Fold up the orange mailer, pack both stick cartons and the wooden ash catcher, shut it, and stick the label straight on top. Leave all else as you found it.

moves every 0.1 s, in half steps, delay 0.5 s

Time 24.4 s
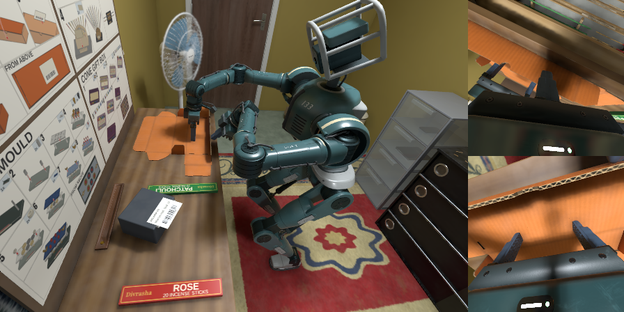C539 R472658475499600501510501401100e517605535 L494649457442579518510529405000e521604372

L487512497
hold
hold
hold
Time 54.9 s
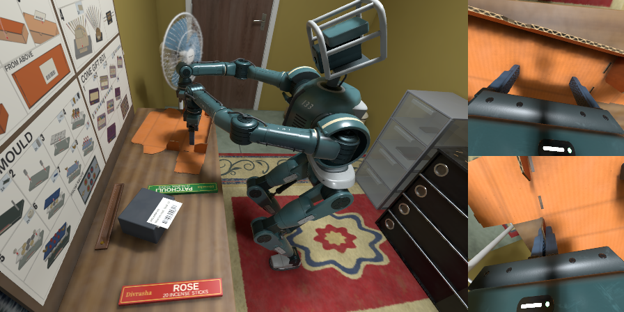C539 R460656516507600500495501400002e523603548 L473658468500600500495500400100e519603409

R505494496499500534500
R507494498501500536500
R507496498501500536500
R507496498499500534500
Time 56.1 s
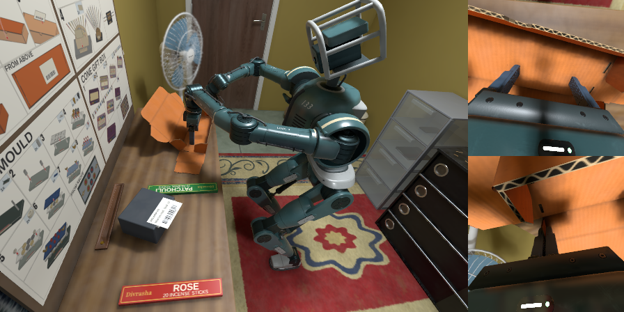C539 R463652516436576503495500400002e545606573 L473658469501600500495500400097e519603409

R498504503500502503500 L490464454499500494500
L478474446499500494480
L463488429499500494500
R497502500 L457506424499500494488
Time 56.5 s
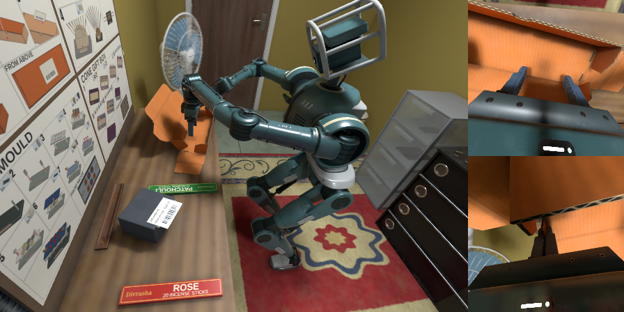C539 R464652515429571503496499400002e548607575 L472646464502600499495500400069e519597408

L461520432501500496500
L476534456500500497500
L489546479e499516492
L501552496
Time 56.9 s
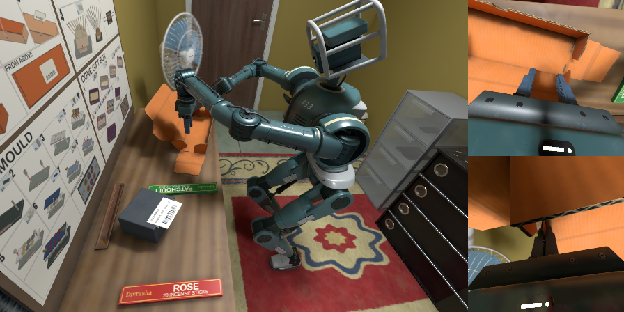C539 R464652516429570503495500400002e548607575 L468639454506600499494499400038e518594402

L504552501
L503542500
L500520500
hold
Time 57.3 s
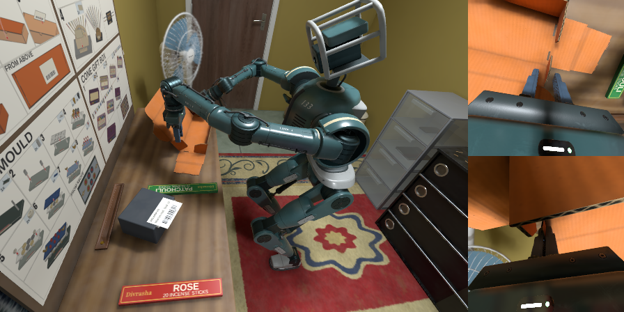C539 R464652515429570503495500400002e548607574 L461644442509600499494500400030e518596400

hold
L500500500500500500470
hold
L500500500
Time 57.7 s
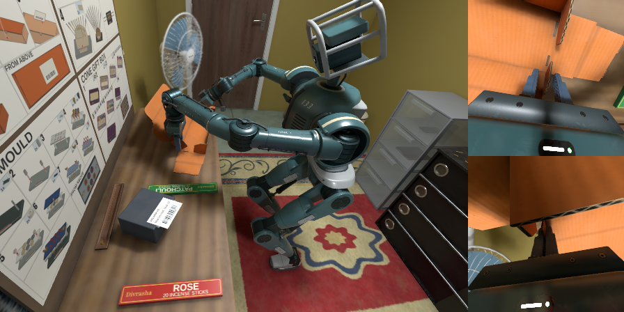C539 R464652516429571503495500400002e548607574 L462653441509600499494499400030e518600398

hold
hold
hold
hold
hold
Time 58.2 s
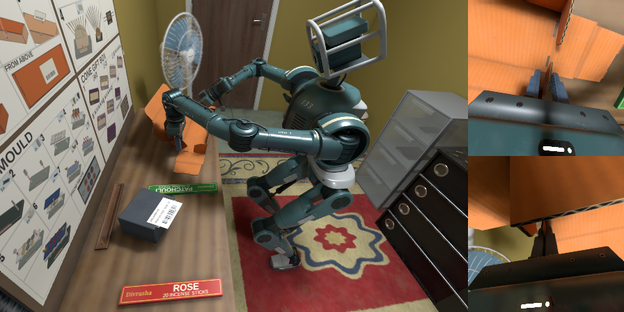C539 R464652516429570503495500400002e548607574 L462653441508600499494499400017e518601398

hold
hold
R500502500499500502518
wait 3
R516484499 L498502499501500508500
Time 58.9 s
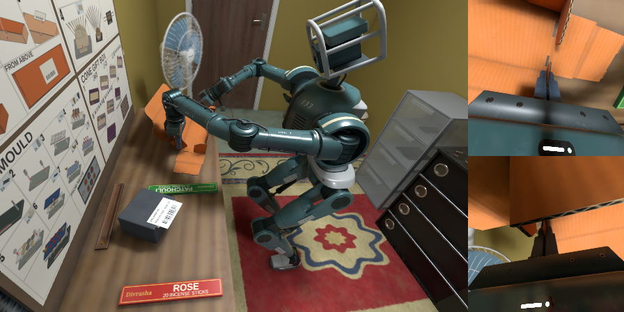C539 R464652516429570504495500400002e548607574 L462653441508600499494499400002e518600398

R546454500 L500502500502500524500
R561436506500500493494 L503502500502498534500
R552438517501500478500 L506502499501500538500
R539454532500500467493 L506506499502500537500e509496432
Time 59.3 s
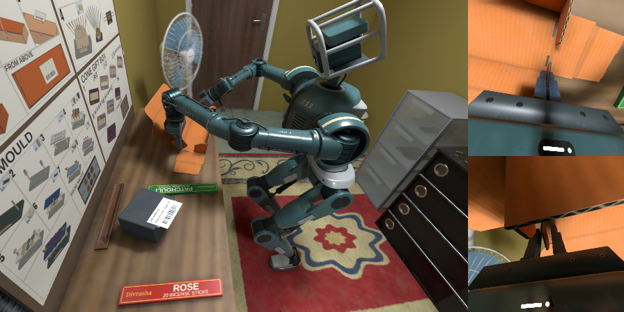C539 R464652516429570503495499400020e548607575 L462653442509600499494499400002e518600398

R532472547499500462500 L506506499502500537500
R526494558499500462494 L506504499502500537500
R519508567499500462500 L504504501501500538500
R514524574499500462500e517492508 L504510498501500538500
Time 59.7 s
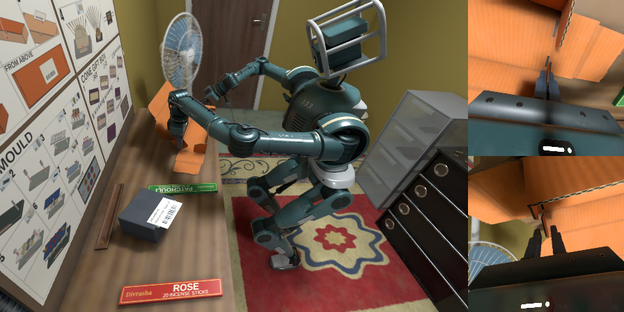C539 R472644516430571503495499400015e552604577 L463653441496600499495499400002e518601389

R507538580499500462500 L504514498501500536500
R503550585499500462500 L503514500501500528500
R500556583499500464500 L502510501
R499554570500500470500
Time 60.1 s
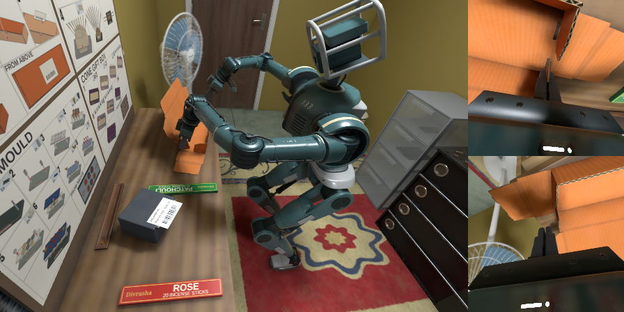C539 R479638525450586502495500400000e557600580 L464654441470595501495500400002e520600377

R499550544500500480500
R497548523
R498546509
R499534502501502498500
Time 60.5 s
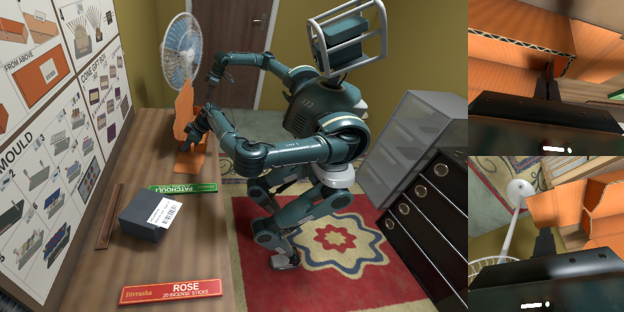C539 R481645541476597500495499400000e559599581 L465655441448585503495500400002e522601371

R500518500
R500504500500500500500
R500500500
hold
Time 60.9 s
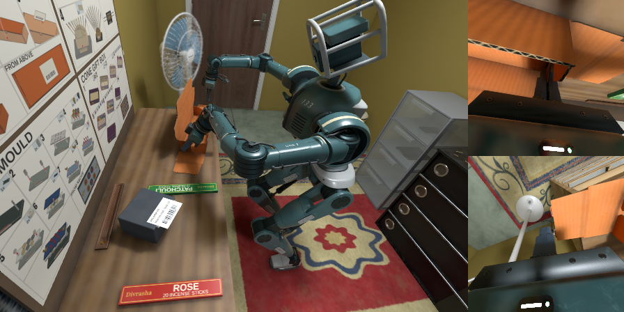C539 R481656551491600500496499400000e557602580 L465655441446584503495500400002e522601370

R499502494e500514500
R504504485500502500500
R503504480
R501498478
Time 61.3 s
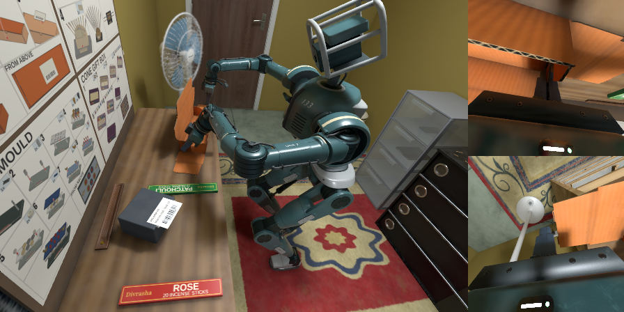C539 R482660552492600500495500400000e556603579 L465655441446584503495500400002e522601370

R501500483
hold
R498492493494500501500 L500506503500502500500
R498478496484500501500
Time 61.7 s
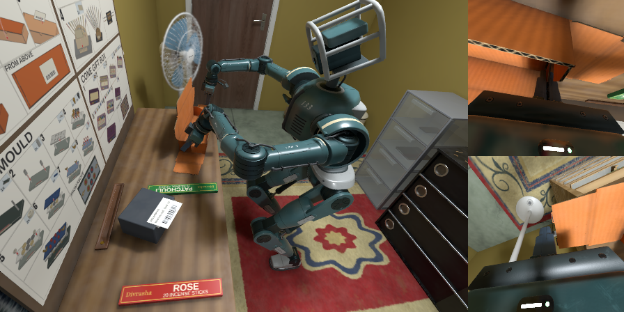C539 R482661550492600500495500400000e556605579 L465655441446584503495500400002e522602370

R497470498473500502500
R497476498465500503500
R500484497460500502500
R500486497460500502500
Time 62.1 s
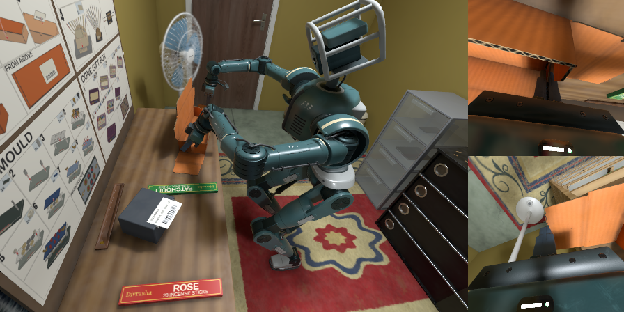C539 R482661548492600501494500400000e556605579 L465655441446584502496500400002e522602370

R499486494462500501500
R498488493462500501500
R499490492460500502500
R500490490460500502500
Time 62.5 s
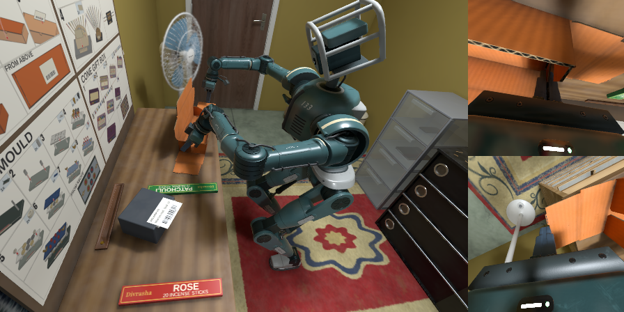C539 R482656547491598484494484402000e559604580 L465655441446584503495500400002e522602370

R497484480464502505500
R493476467468504509500
R490470454479508511500
R487468447493514515500
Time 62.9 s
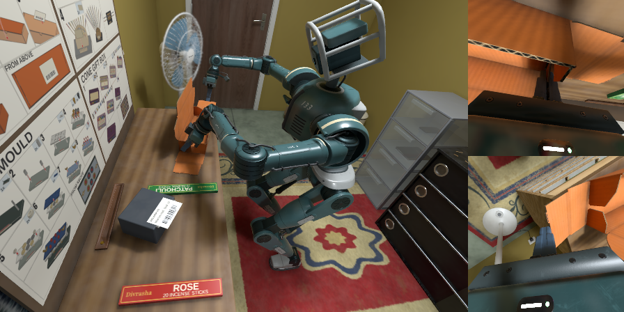C539 R482653546490590457494456410000e562605582 L465655441446584503495500400002e522602370

R487474447509516517518
R486480452524516518500
R485490453529514517535
R484494455531514519500
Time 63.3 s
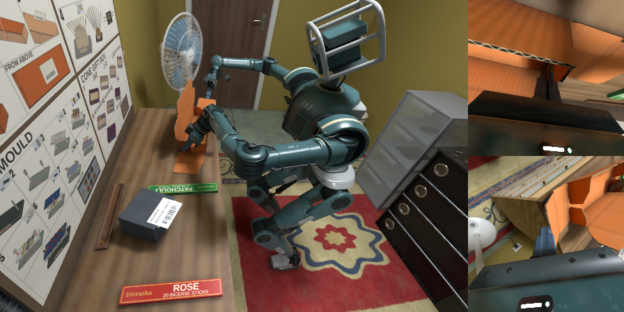C539 R481650542485574435495434425000e565607583 L465655441446584503495500400002e522602370

R484498458529514522530
R482500454526514525500e481492495
R482506448523514525513e473496489
R481506443522512527500
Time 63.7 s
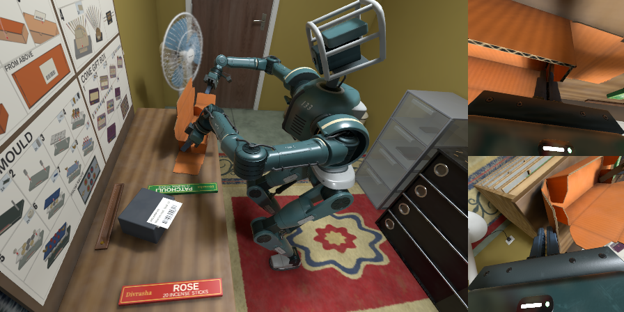C539 R479644532470575441495437423010e568605584 L465655441446584503495500400002e522602370

R482512444523510525494
R485518461527508523500
R487528480531506519500
R492534494533504513496
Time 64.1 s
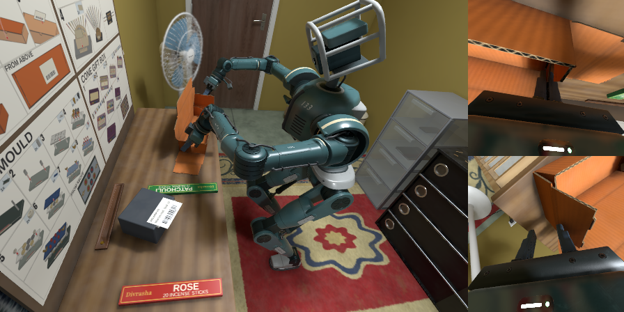C539 R475644523453580462494455411046e566604583 L465655441446584503495500400002e522602370

R494540501534502505500
R496544505533502500495
R498536509527502498500
R500524513515500497494
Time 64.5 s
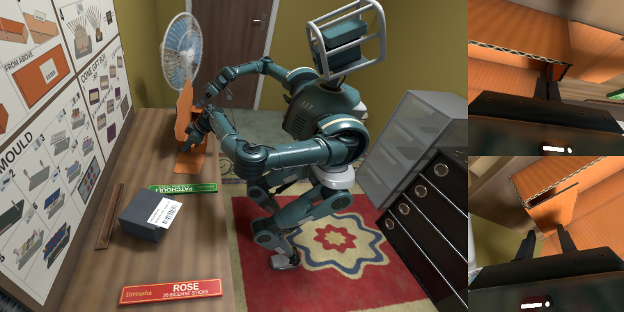C539 R471645513435574481494471404042e557606580 L465655441446584502496500400002e522602370

R501510516
R499500512500500497494
R498494509
R498488506500500500494
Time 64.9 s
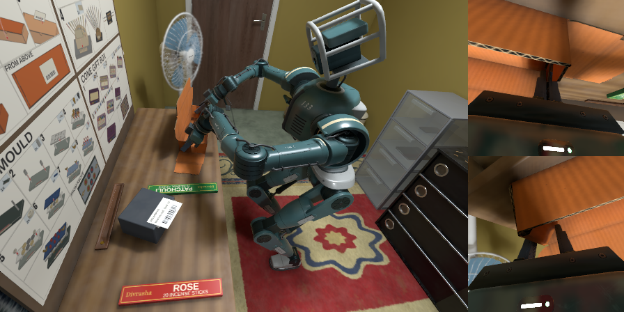C539 R470651512430571499494493400034e550609576 L465655441446584503495500400002e522602370

R499488504
R499490504500502500494
R499490504
R499488504
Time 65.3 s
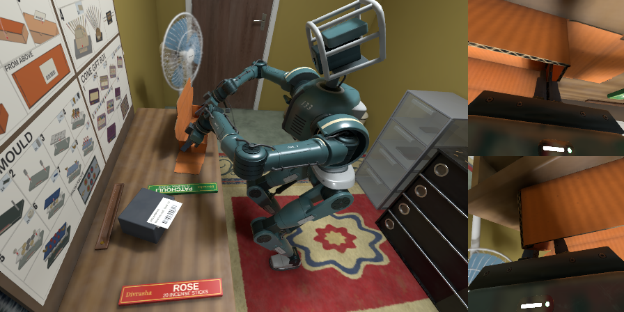C539 R470653514431572504494500400023e550609575 L465655441446584503495500400002e522602370

R500490503502500501494
hold
hold
R500498500500500500495
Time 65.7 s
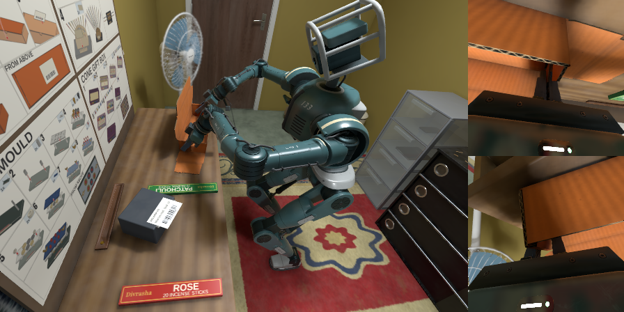C539 R470651515431572503494499400019e551608576 L465655442446584504495502400002e522603370

R500498500500500500495
R500498500500500500504
hold
R501500498500500500504
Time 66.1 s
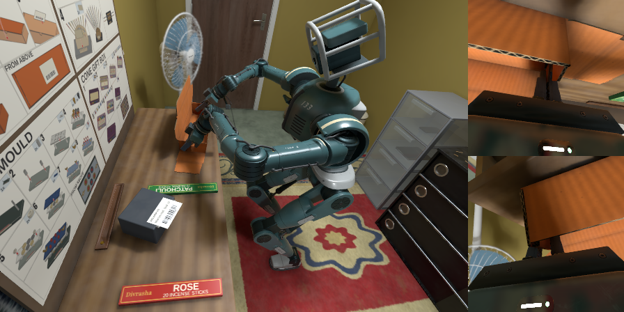C539 R470650516431572504494499400015e551608576 L465655442446584505495503400003e522603369

hold
hold
hold
R498498499
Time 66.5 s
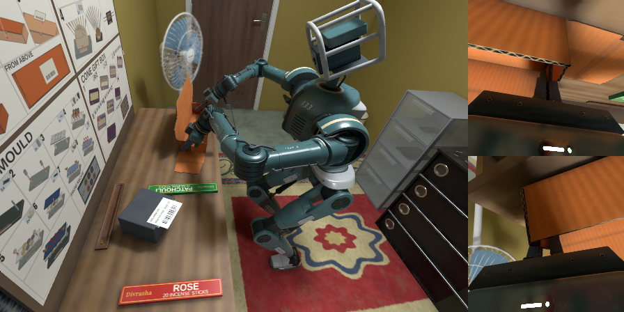C539 R470649516431572504494499400013e551608576 L465655442446584505495503400003e522603369

hold
R498496499
R501496498500500500504
R501494498
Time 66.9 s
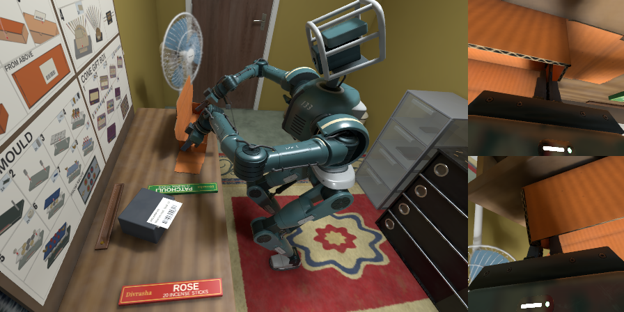C539 R470649516431572504494499400012e551608576 L465655442446584505495503400003e522603369

hold
R498496499500500500500
R498498499500500500504
hold
R501498498497500500500
hold
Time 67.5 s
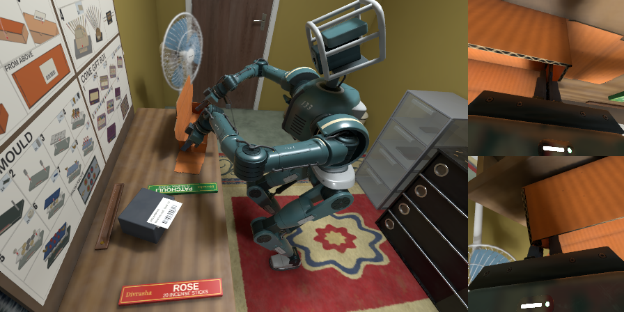C539 R470649516431572504494500400011e551608576 L465655442446584505495503400003e522603369

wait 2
R498498499497500500490
R498496499
hold
R501496498
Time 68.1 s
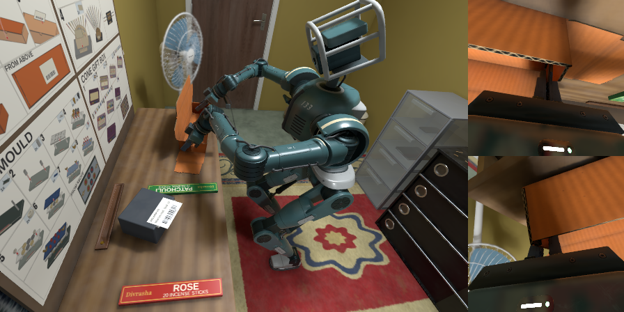C539 R470649516431572505494501400010e550608576 L465655442446584505495503400003e522603369

R501496498 L500506497
hold
hold
hold
R501510498497500500506
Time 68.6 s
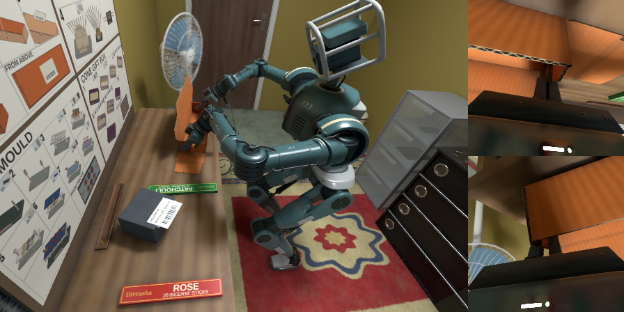C539 R470649516431572505494501400010e550608576 L465655442446584505495503400003e522603369

R501524498
R501534498
R500536500e500504500
R500538500498500499500
R500542500
R501542498
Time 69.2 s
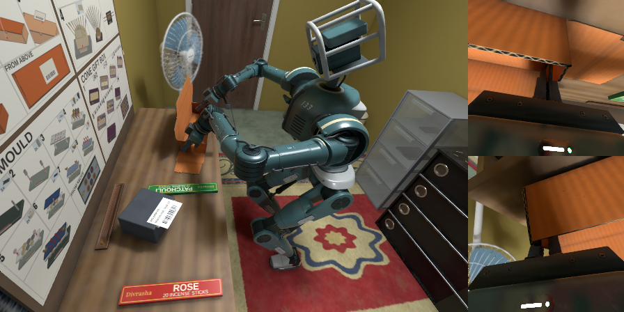C539 R470650516431572505494501400010e550608576 L465655441446584505495502400003e522603369

R503532500499500494490 L499506502498500499516
R501526498
R500522500 L502498501
L517462498500502500500
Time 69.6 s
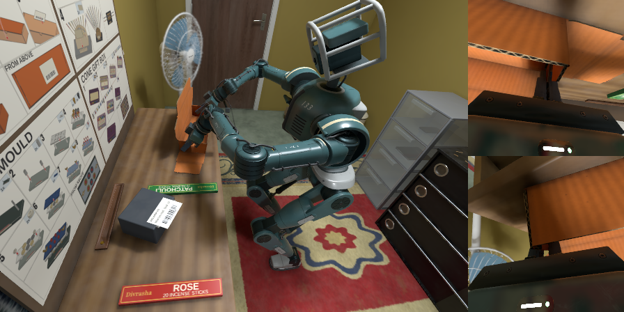C539 R470654516430571504494500400010e551609576 L465655441446584503495500400002e522602370

L536428492500502500492
L545420477499502494500
R501522498500502497500 L543436460498502489489
L525466434500500477500e527474448
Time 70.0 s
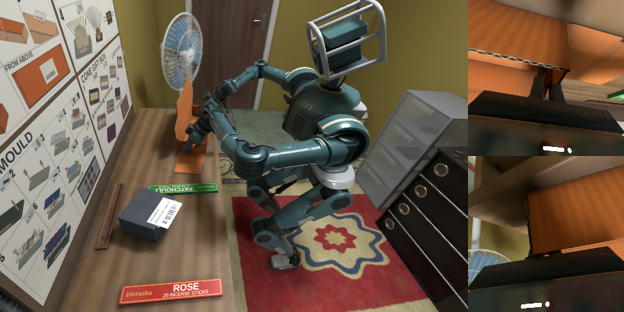C539 R470655516430571504495500400009e551609576 L465656441446584502495500400016e522603370

L507498415498500466495
L496520404498500463500
L493538404498500460500
L492546406496498462500
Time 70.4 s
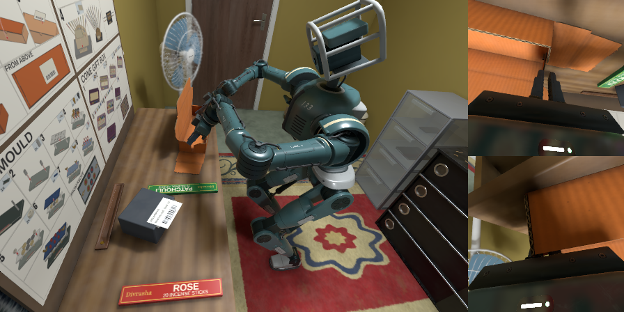C539 R470655516430572504495500400009e551609576 L473642438448585503493500400006e524597366

L490552412498498466500
L491554436499500474500
L495554461499500484500
L497550485498500493500e500514500
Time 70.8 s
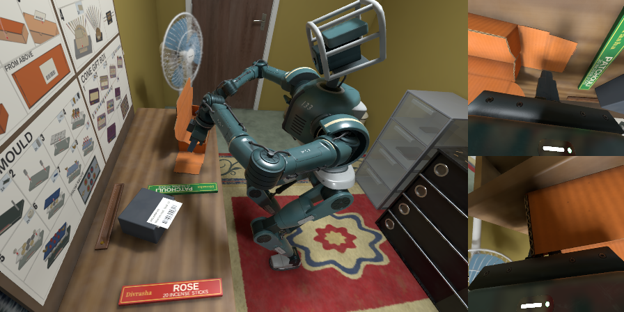C539 R470655516430572504494500400009e551609576 L475642420468595502493500400000e529595355

L496544495
L497526500
hold
hold
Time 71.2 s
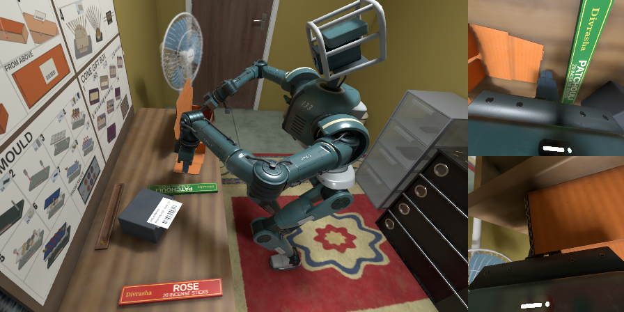C539 R470655516430572504494500400009e551609576 L473653405490599501493500400000e532600351

L503508510500498500500
L504506518500496500500
L505506526
L502506527
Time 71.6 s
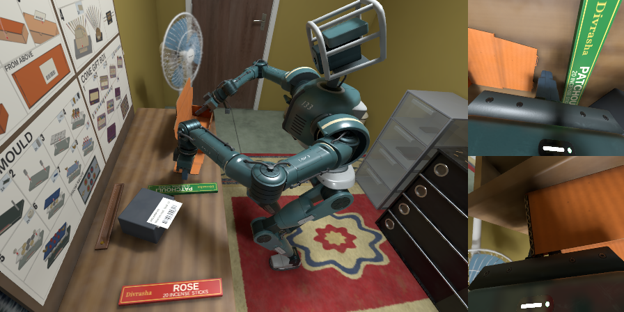C539 R470655516430572504494500400009e550609576 L473659403491600500493500400000e532602351

L501504518
L500502513503500500500
L499492504511500498500
L500480503521500499500
L499478504531500499500
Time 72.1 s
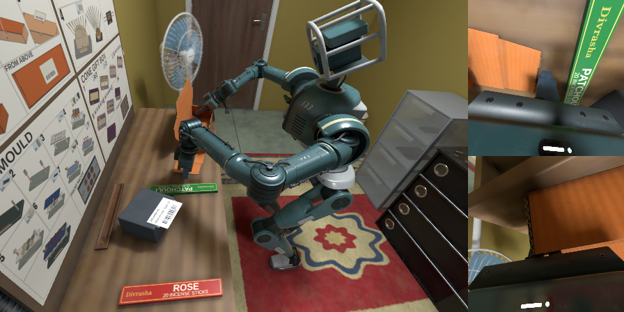C539 R470655515430572504494500400009e550609576 L473659405491600499495499400000e531602352

L499484504538500499500
L498490506541500499500
L498490506540500500500
L500490507538500499500
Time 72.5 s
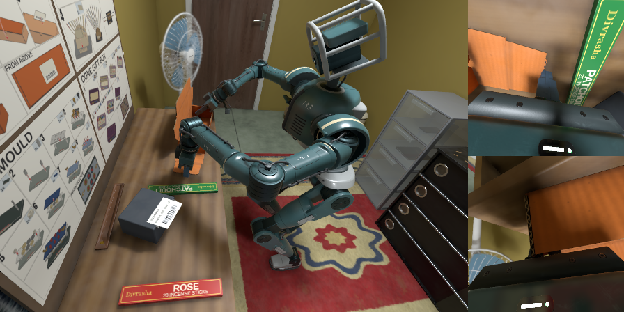C539 R470655515430572504494500400009e551609576 L474658407491600502495501400000e531603352

L498490509538500499500
L499490512540502498500e521522483
L499490514538500499500e519520485
L498484529536498502500
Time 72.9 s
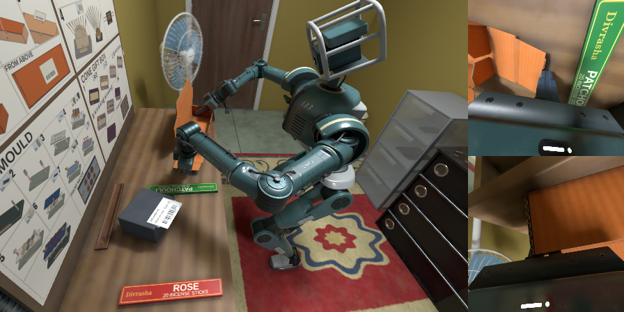C539 R470655515430572504494500400009e551609576 L474654408492596527495527404000e536606346

L494476541530494507500
L490470553515488514500
L488470556499484517518
L487476553484484521500
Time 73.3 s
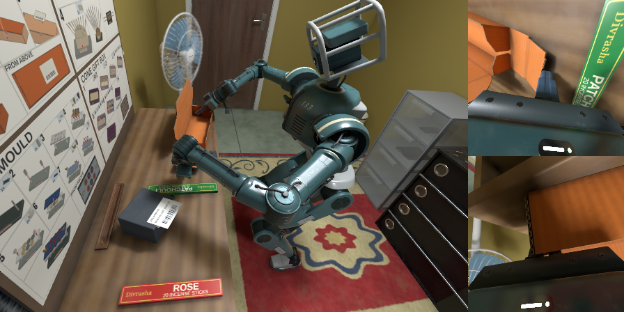C539 R470655515430572504494500400009e551609576 L474652409493584553496553415000e541611341

L488486546474484521534
L488498552470486520500
L486500547470486520529
L485500546472486524500
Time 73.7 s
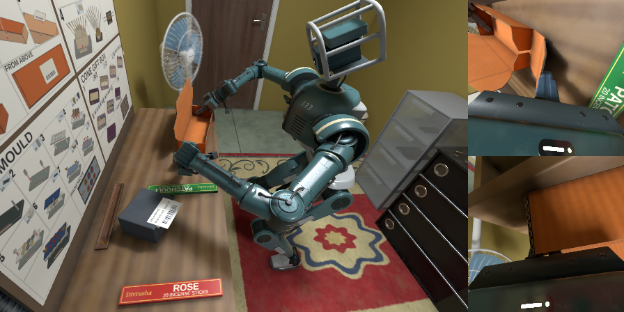C539 R470655515430572504494500400009e551609576 L473647416487572568497569427000e543614339

L485506549475486526512e465474539
Re502508501 L483508555477486530500e462482549
L484512558477486530494
L486516552477490527494
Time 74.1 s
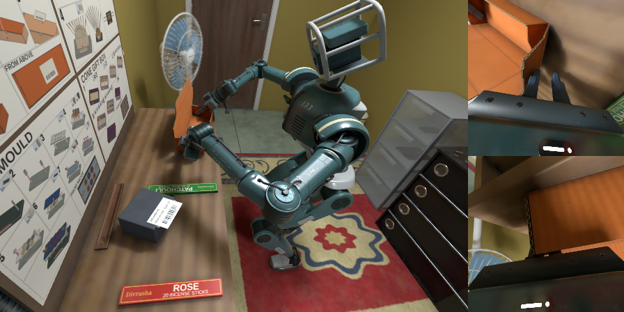C539 R470655516430572505494500400009e550609576 L471643427469578555496556417029e539609342

L487524530475494523496
L489532512469496517500
L492538504466496512496
L496540499465498506500
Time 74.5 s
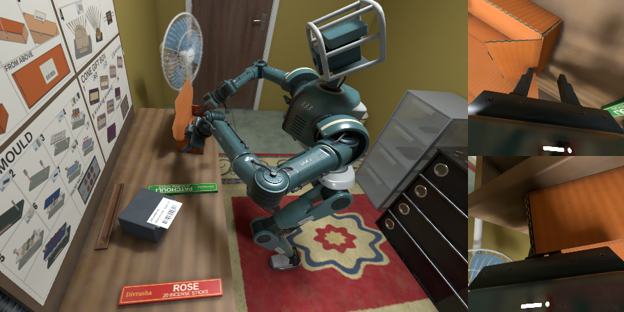C539 R470655516430572506493501400009e550610576 L468644436449578535496539408048e532604350

L496538495468498503494
L497526488480498500500
L498514486491500498494
L497502485e504490488
